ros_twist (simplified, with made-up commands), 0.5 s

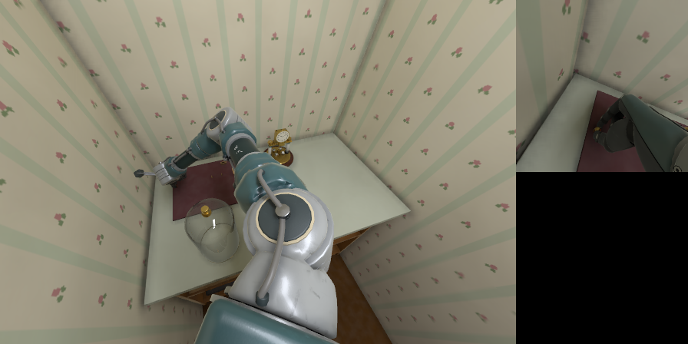R 609 -439 32, 18 9 -98, 43 -90 -1, 0, tips 15 36 124, 16 56 125, 7 44 69, -10 40 61, -21 39 55. Base. Head -73 49. Camera 77 -80 697, 20 -63 -75, -95 -30 0

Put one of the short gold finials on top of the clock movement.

twist: {linear: {x: -0.071, y: -0.059, z: 0.070}, angular: {x: 0.00, y: 0.00, z: -0.01}}
gripper: {position: 0.000}
thumb: {thumb_x: 0.000, thumb_y: 0.000, thumb_z: 0.000}
index: {index_x: 0.000, index_y: 0.000, index_z: 0.000}
middle: {middle_x: 0.000, middle_y: 0.000, middle_z: -0.006}
ring: {ring_x: 0.000, ring_y: 0.001, ring_z: -0.002}
little: {little_x: -0.001, little_y: 0.003, little_z: -0.004}
cmd_vel: {linear: {x: 0.000, y: 0.000}, angular: {z: 0.000}}
head: {pan: 0.00, tilt: 0.00}
